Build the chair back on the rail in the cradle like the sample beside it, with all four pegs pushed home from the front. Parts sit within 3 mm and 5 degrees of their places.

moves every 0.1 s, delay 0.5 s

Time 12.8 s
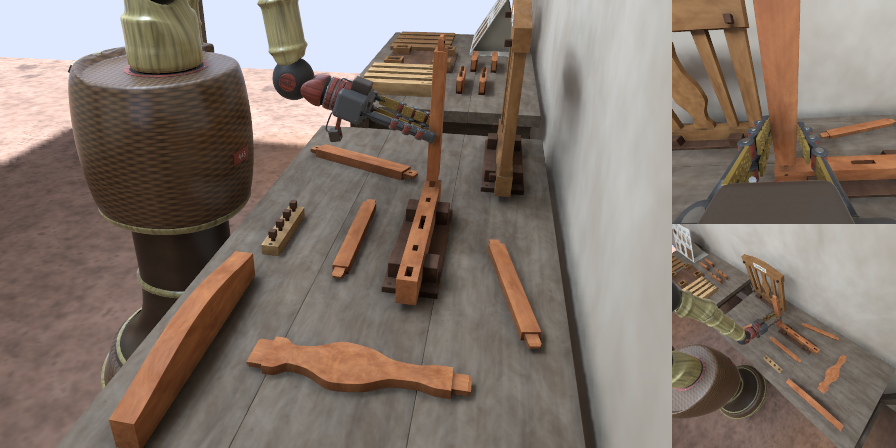C528 R541598523592532477476500403039e453475553

R499503500
R499498500
hold
hold
hold
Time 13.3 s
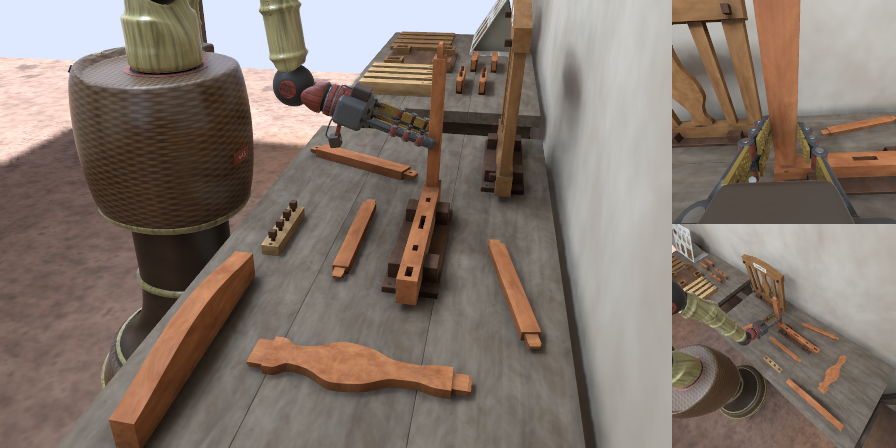C528 R541601523592532477476500403039e454478552

hold
hold
R499498500500500500515
hold
hold
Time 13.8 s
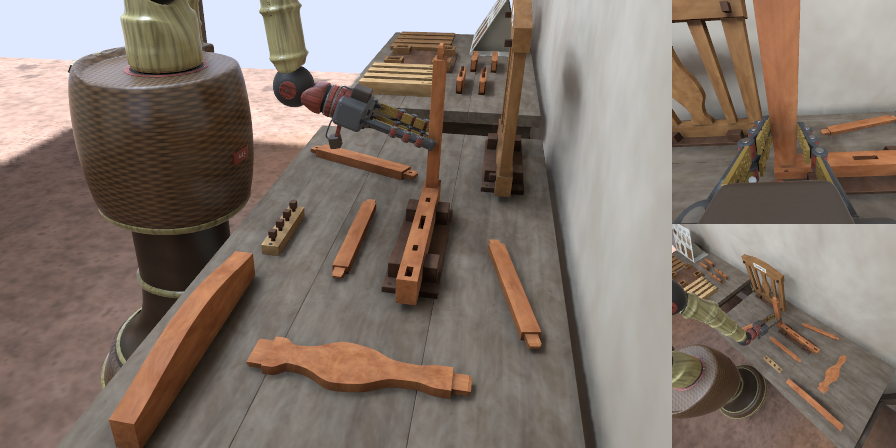C528 R541602523592532477475500403039e454478552

hold
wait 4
R497498500
R493497501
R487495503
R481493505498499501500
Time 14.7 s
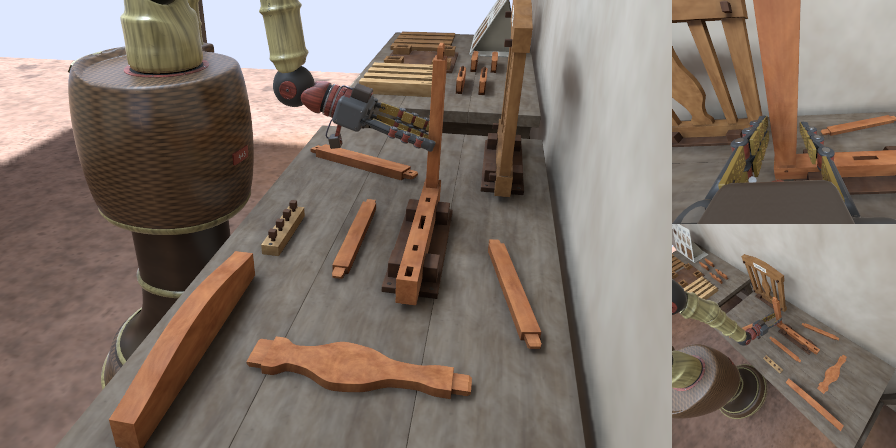C528 R541602524592532477475500403054e454478552

R478491504495498503494
R478493500491496507500
R482496495487493512500
R489500488484491516500
R495504481482490519500
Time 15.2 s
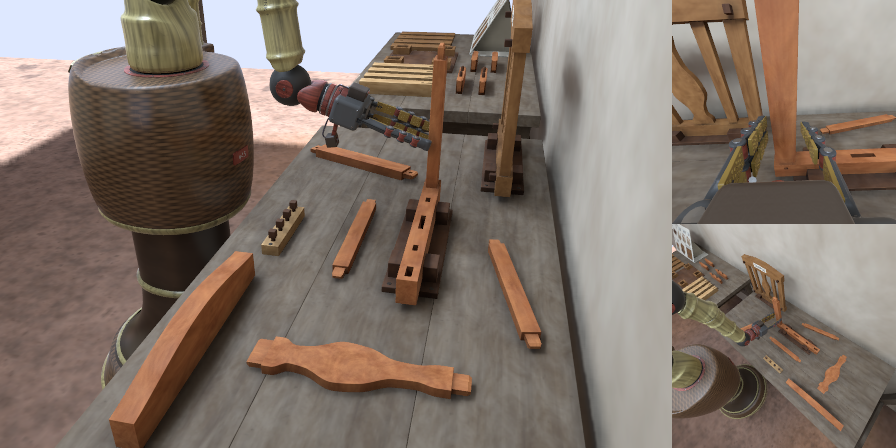C528 R538601524592532477476500403054e453477552

R500507475483489521500
R504507471484489521500
R506506468485490522500
R508505468485490522500
R509503468485490522500
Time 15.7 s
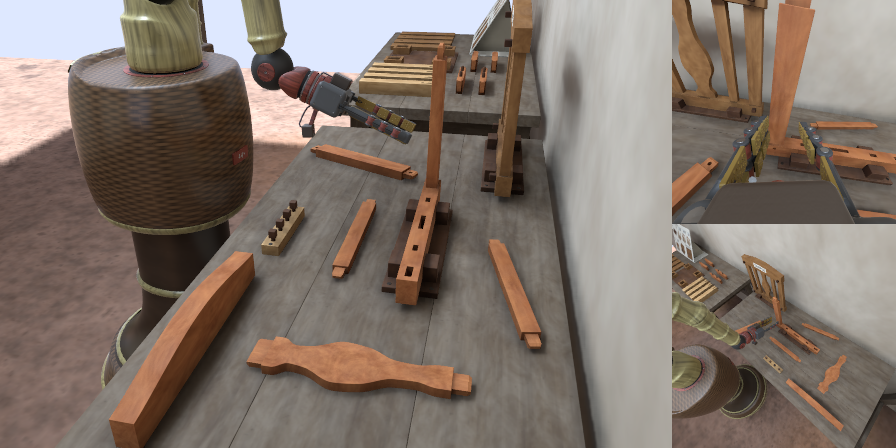C528 R529599523588543479487478403048e445468552

R510502467485490522500
R512500466485490522500
R513500465486490522500
R516500464486490521500
R519501462486489520500
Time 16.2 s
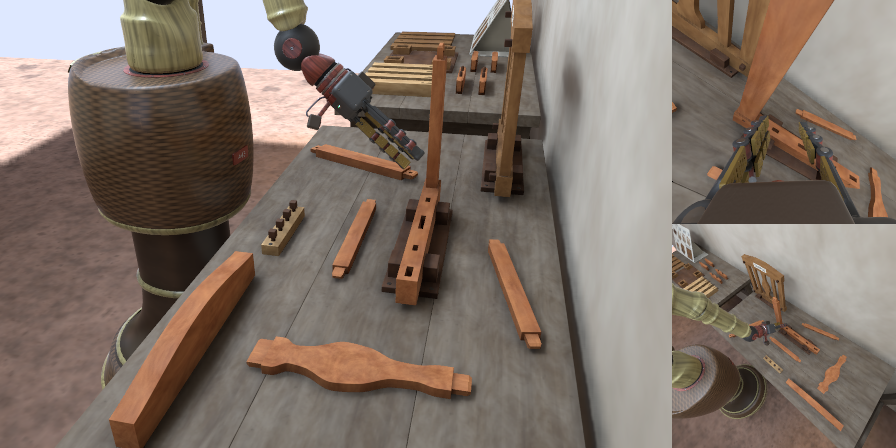C528 R532604507570568479521451415048e446462549

R521501460487489519500
R524503458489490518500
R527506458491490516500
R528508460492489514500
R528511462494489513500
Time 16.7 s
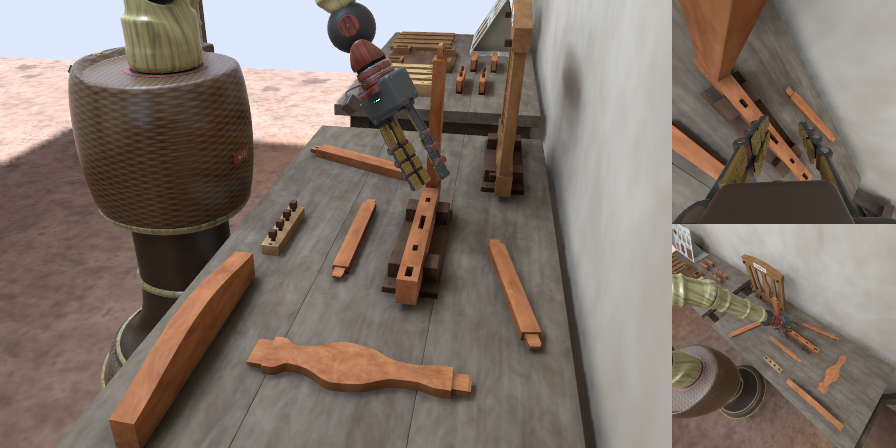C528 R539606488544584469558447438048e452466547

R527513464497489513500e536538475
R525517467499488514500e534543473
R522520470500487514500
R517519475501488513500
R512518482501489513500
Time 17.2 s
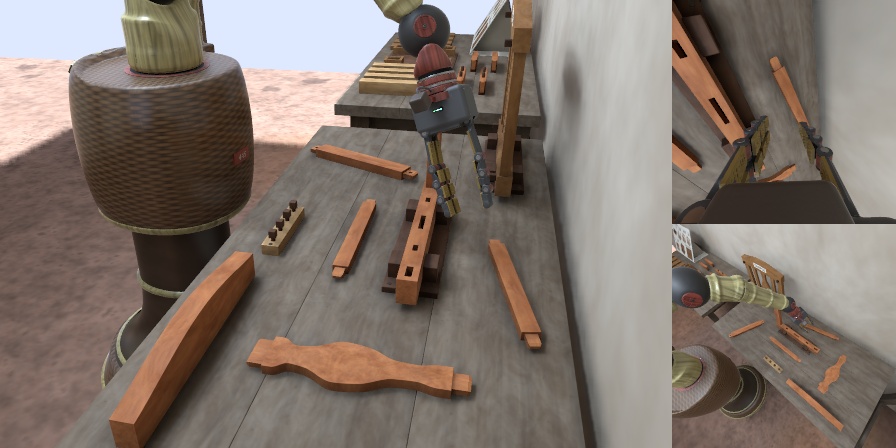C528 R553609466523589460584461463048e469479537

R507513489501491510500
R503509495501493507500
R500504497500496504500
R500503499500497503500
hold
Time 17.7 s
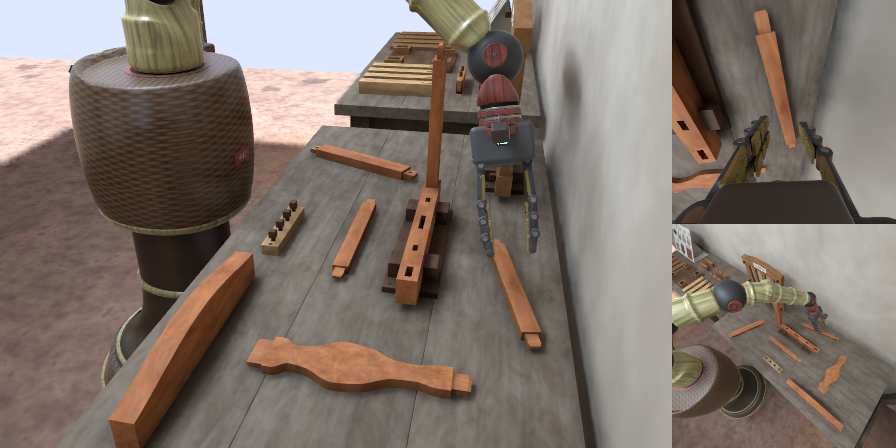C528 R565619449507592463598486484048e485499525

R500501500500499501500
R499499500
hold
hold
hold
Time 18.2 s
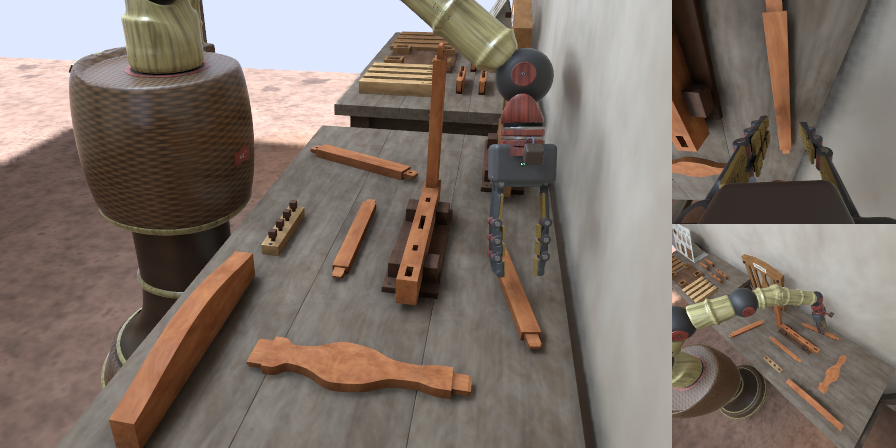C528 R568624445498594465600500495048e491510521

hold
R499498502
hold
hold
R499498502
hold
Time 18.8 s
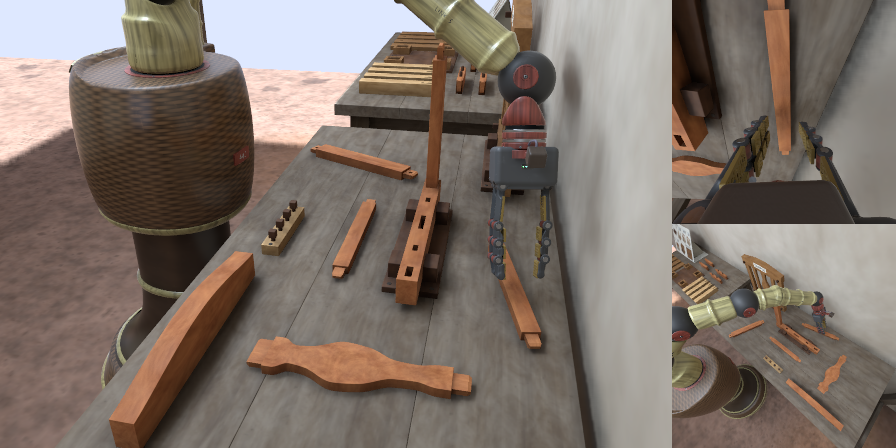C528 R568625444498594465600500496048e491510521

hold
R499501499
R498504498499499500500
R497509496
R498511495
R499512496
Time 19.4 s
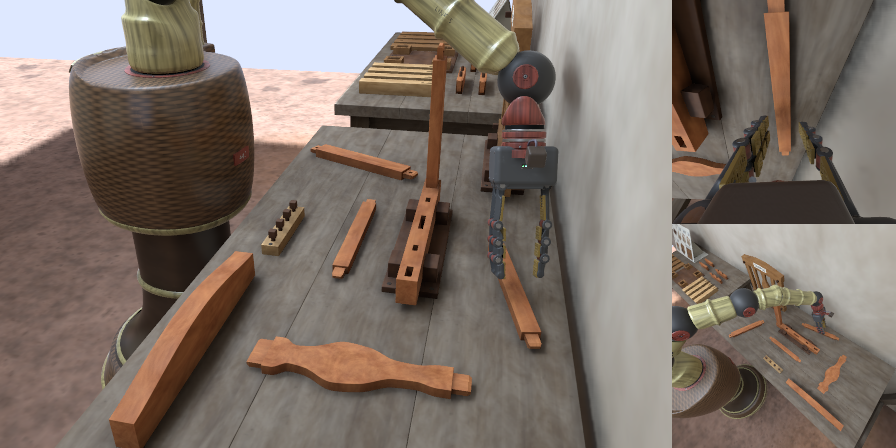C528 R568625445498594465600500496048e491510521

R499510497
R499505498
R499501499
R499499500
hold
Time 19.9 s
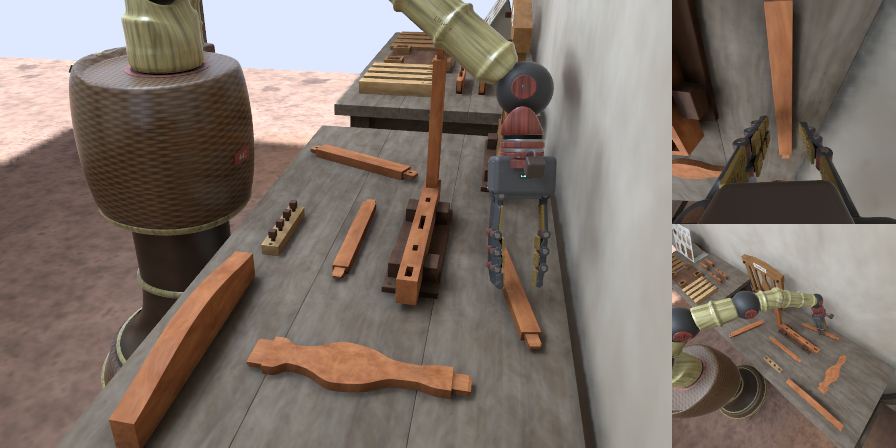C528 R567629443498593464600501497048e491514520

R498498501500500500460
R499498501500500500460
R499498501500500500460
hold
R499498501500500499460
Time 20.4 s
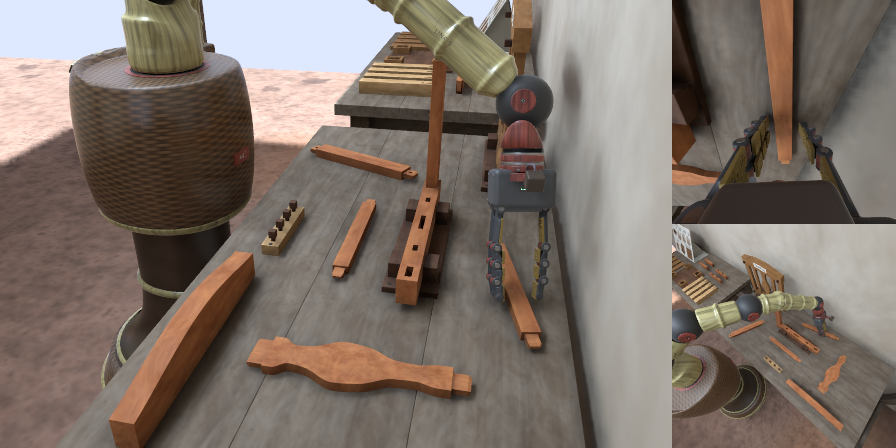C528 R567633442498593464600501497048e492517519

R499498501500500499465
hold
hold
hold
hold
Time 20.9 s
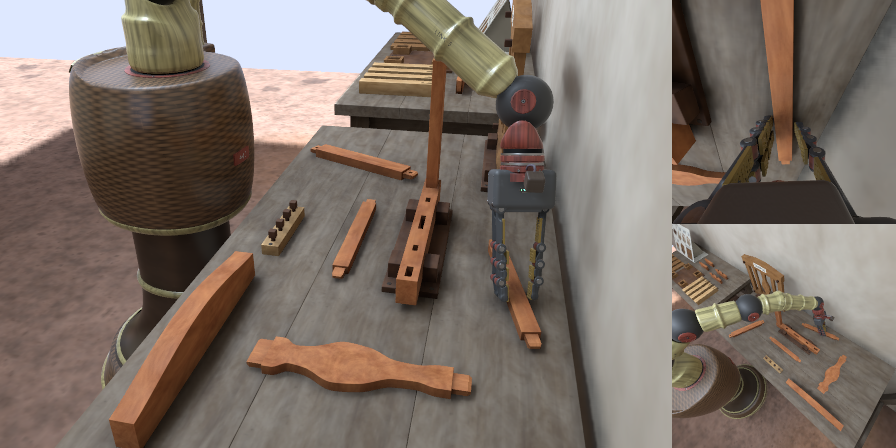C528 R567633442498593464600500497030e492517519

R499497501
R499492501
R499486501
R499479501
R498477502
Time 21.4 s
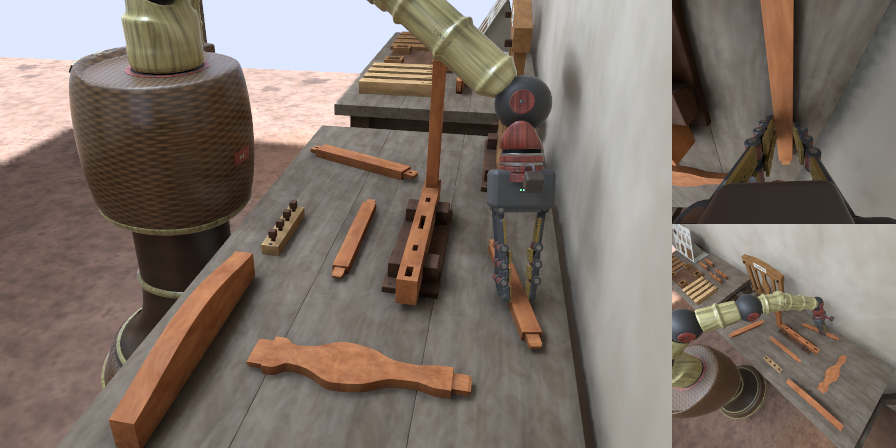C528 R567633442499593464600500497027e491517519

R499480501
R499486501
R500492501
hold
hold
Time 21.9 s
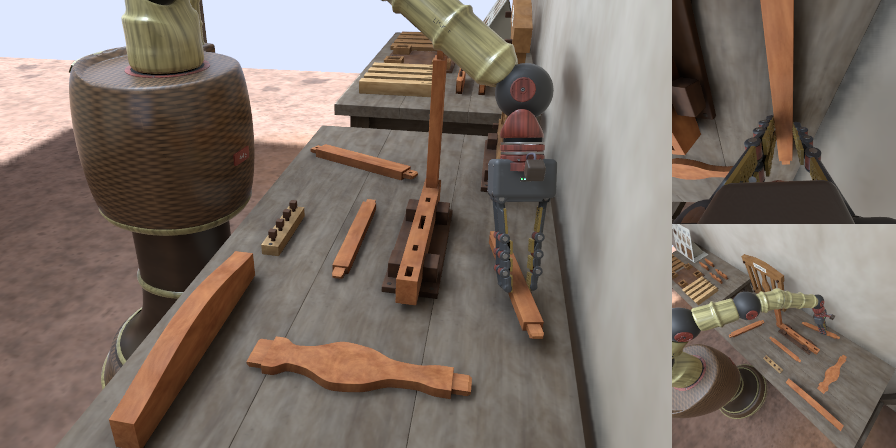C528 R567627442499593464600500497027e491513519

hold
R497493502502503497500
R495487503505507492500
R491480504509510487500
R487476506513513484500
R485474508515514482500
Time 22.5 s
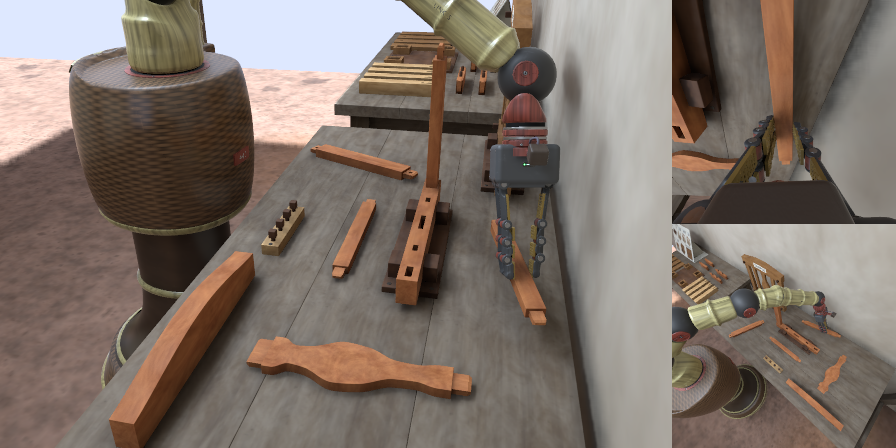C528 R567623442499593464600500497027e490509520

R483474510515515482500
R480475511515515482500
R479475511515515482500
R479477511515515483500
R478478511514515483500
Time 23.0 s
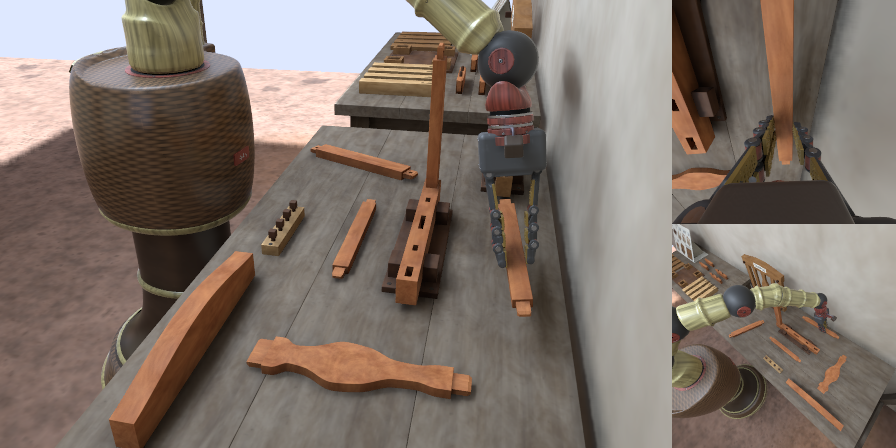C528 R563615444513596477596482478027e480494517

R478480512514516483500
R477481512514516483500
R477483512514516483500
R476485512515516483500
R476488512514517483500
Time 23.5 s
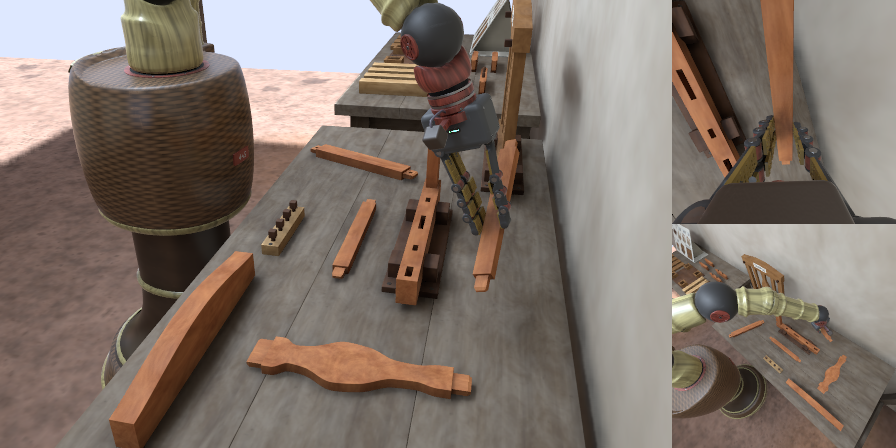C528 R554604448538592494578465449027e466481515

R477490511514517483500
R477492511514518483500
R478493511514518483500
R480496510514518483500
R482498509513517483500
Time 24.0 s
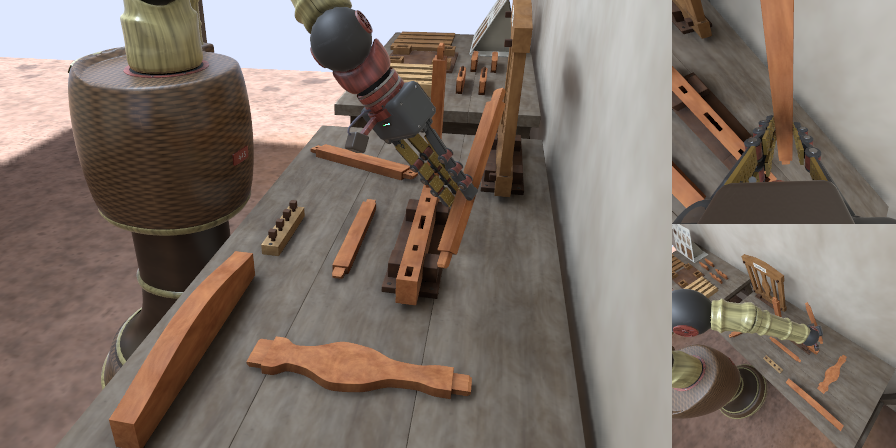C528 R542595454564577500546462420027e449474519

R486499507512516485500
R489499505511514487500
R493500504508511490500
R496500503505507493500
R499498502503504496500
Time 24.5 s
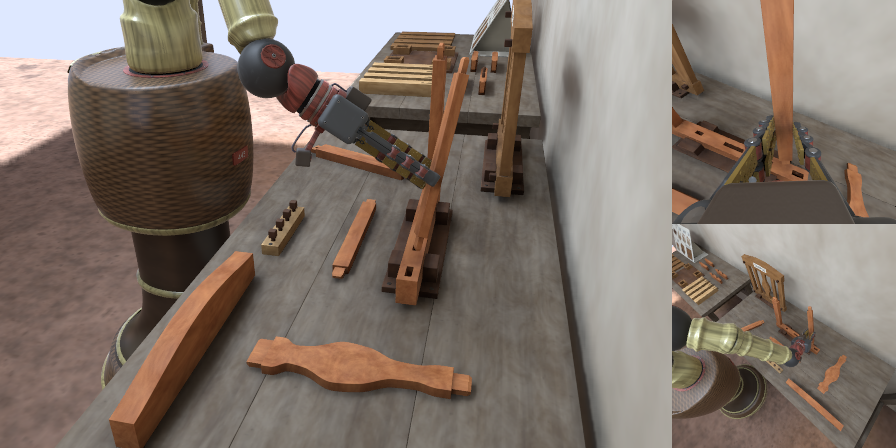C528 R530592459583555492505478403027e436476525

R500498501502502498500
R500499502501501498500
R499499502500501499500
hold
R500497501
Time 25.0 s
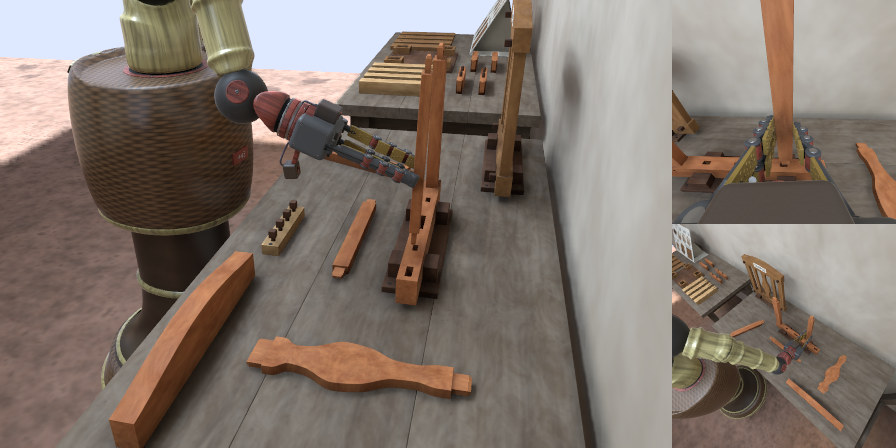C528 R525593461590538480479497402027e433481528

hold
hold
hold
R499499502
R499501502
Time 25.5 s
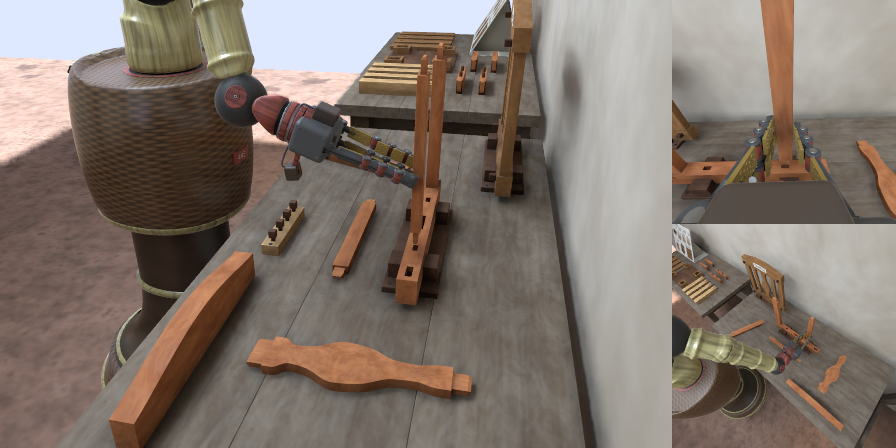C528 R525593461591536478477500403027e433481528

R500502502501501499500e504503496
R500502502e504503496
R500502502500501500500e503504498
R499504503e503505499
R499503502e503505498
R499503501e503504496
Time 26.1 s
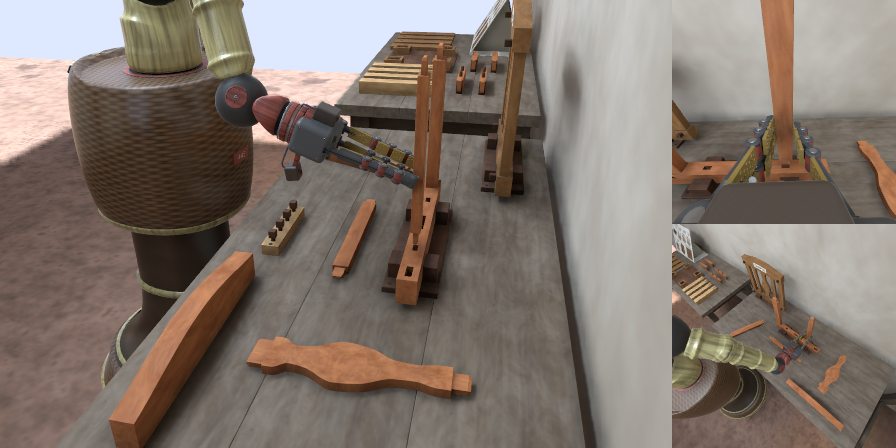C528 R525593461591536478477500403027e433482528

R499503501
R500504501
R500504502
R499504502
R499504502
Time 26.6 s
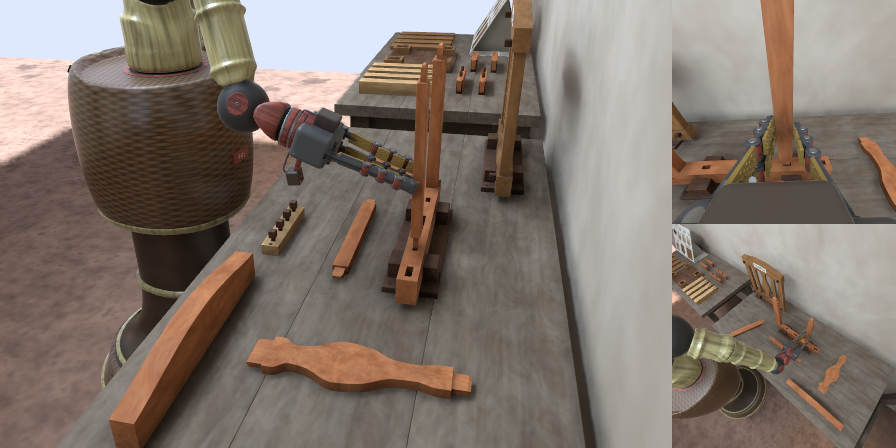C528 R525596462590536477475501403027e434483527

R499504501
R500504501
R500503501
R500503501
R499503501
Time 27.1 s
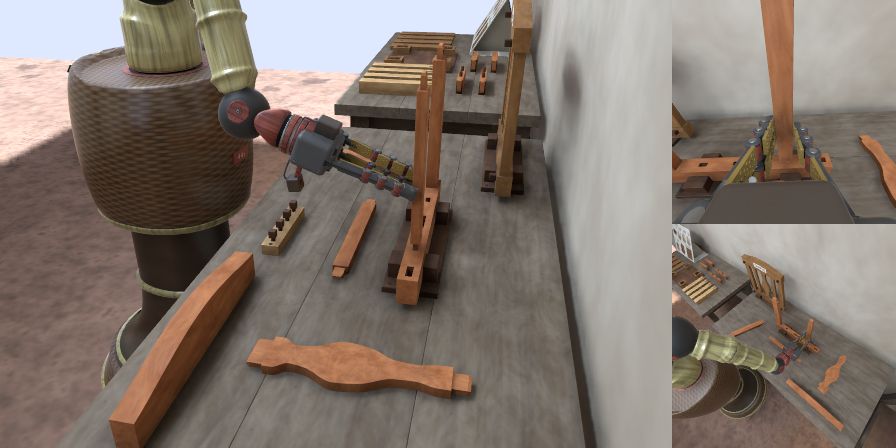C528 R525599461590536477475500403027e435485526

R499498501
hold
hold
hold
hold
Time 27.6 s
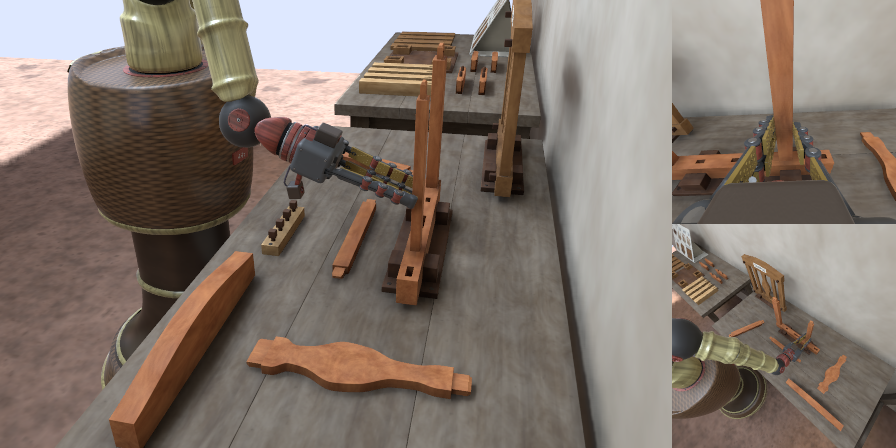C528 R525602461590536477475500403027e435487525

hold
R500498502500500500515
hold
hold
R499498501
R499498501
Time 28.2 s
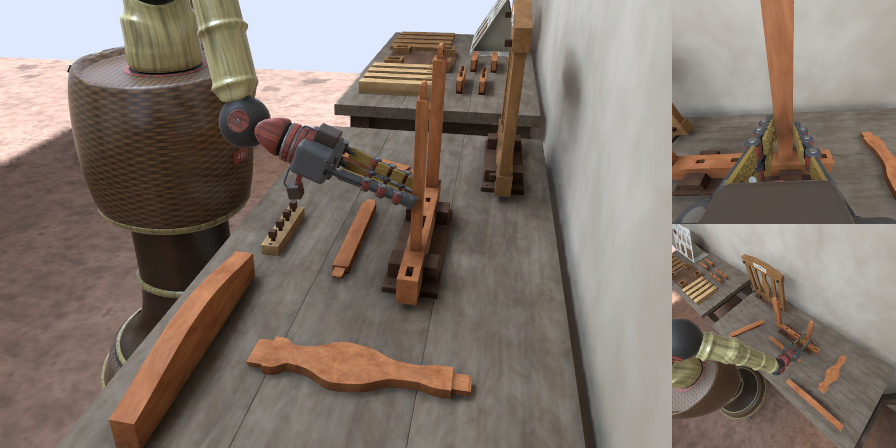C528 R525602461590536477475501403027e435487525

hold
hold
R496497502
R492495503
R486493505499499501500
R483491506499498502506
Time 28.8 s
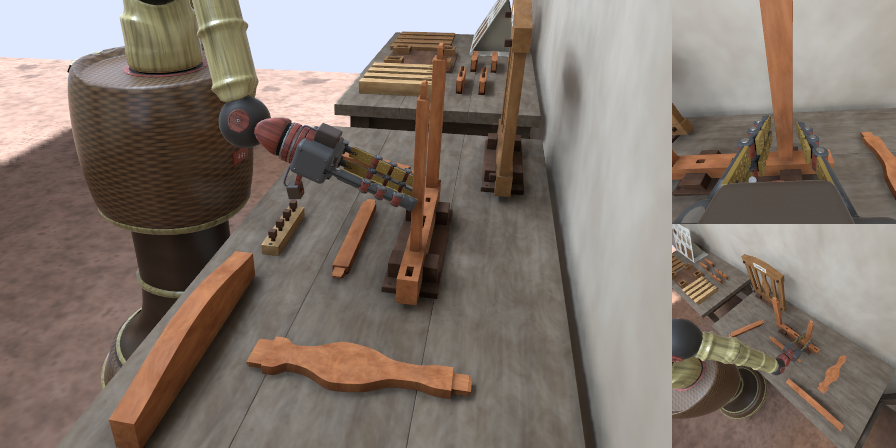C528 R525602462590536477475501403042e435487525

R483492507499495505500
R485495507498490510500
R489499508496486515500
R493502509495484518500
R495505510495482520500
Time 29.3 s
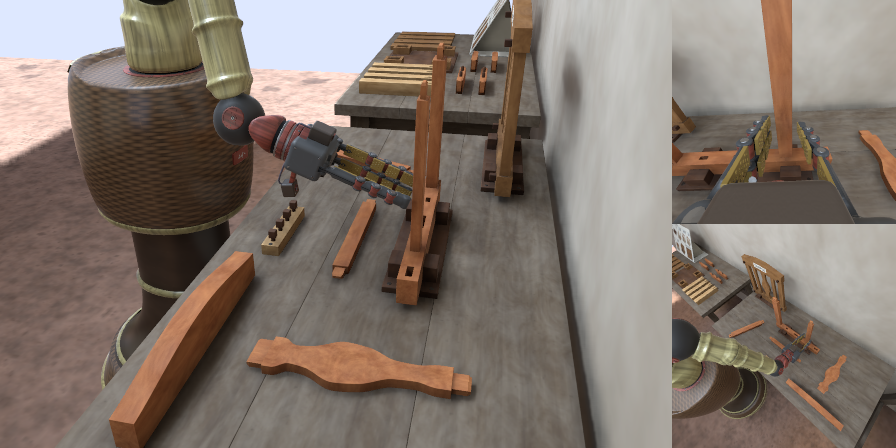C528 R522601462590537477476500403042e433485526

R495506511495482521500
R495507511495482521500
R495508512494482520500
R495510513493482520500
R496510514493482520500
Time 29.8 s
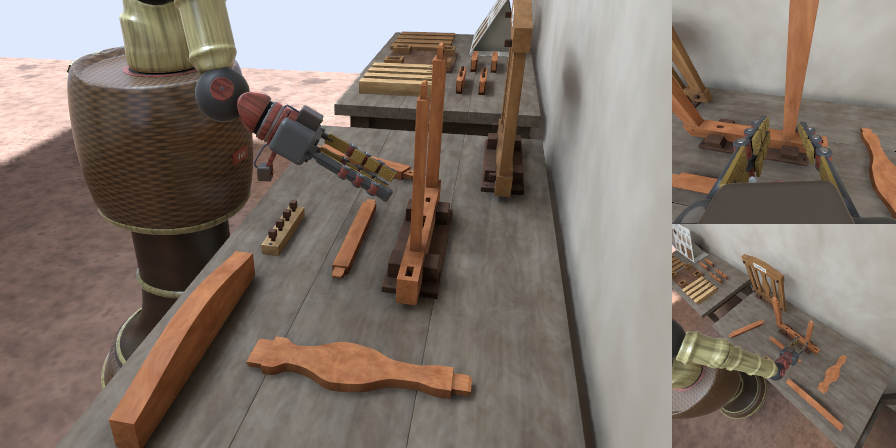C528 R515600466584553492495492400048e430477526

R496511514492482520500
R496512514491482519500
R495513515490482518500
R495514516489482517500
R495514516489482516500
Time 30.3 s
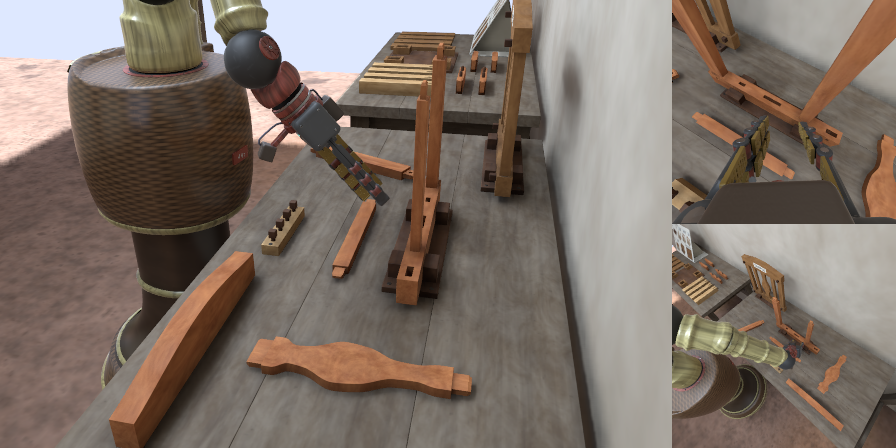C528 R511605473556583509536486408048e439467524

R496514515488482516500
R496514514488482514500
R496514514488483513500
R495513512488484512500
R496511511487484511500
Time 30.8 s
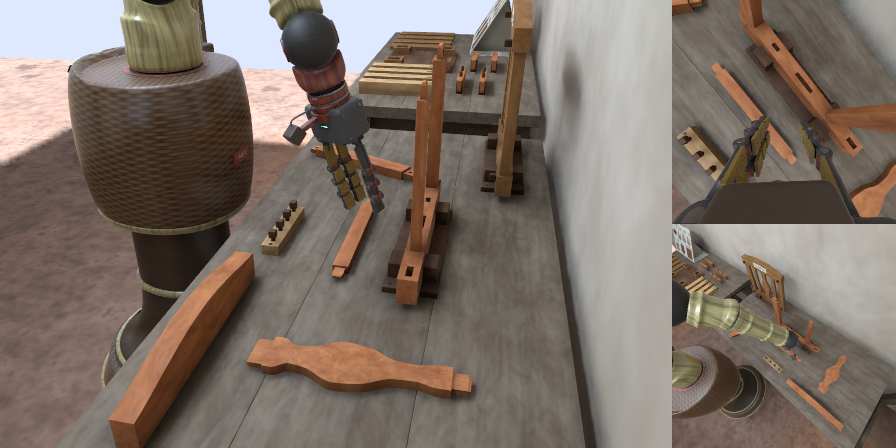C528 R509612479526596507565488425048e448464526

R496509510488486509500
R497507508490488508500
R497505505492490506500
R499503503494493504500
R499501501496496502500
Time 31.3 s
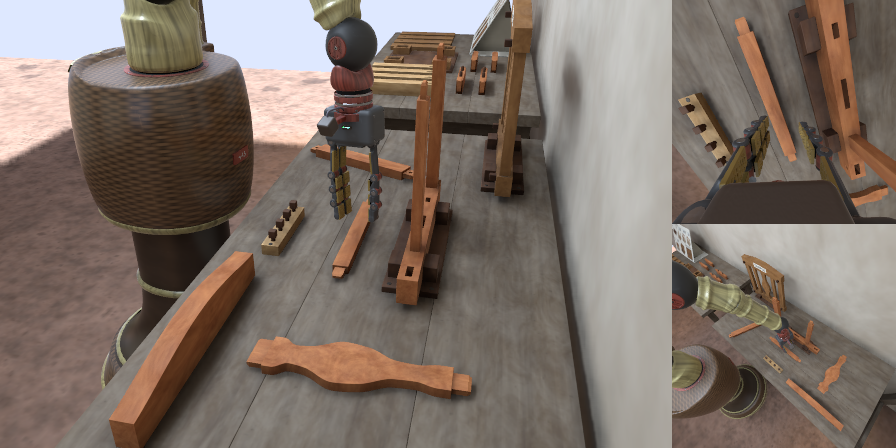C528 R507620486501599490588494452048e459465532

R499500501497498502500
R499499500498499501500
R499498500499499500500
hold
hold
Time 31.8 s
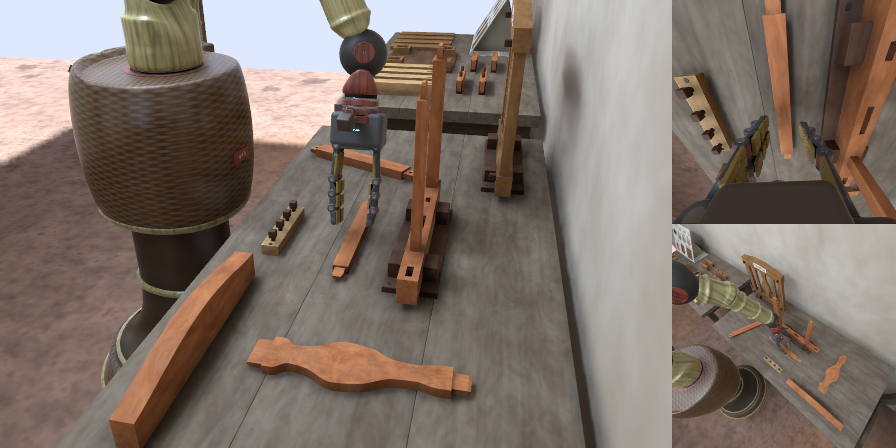C528 R505625489493596472596499473048e463470540

hold
hold
hold
R500499500
hold
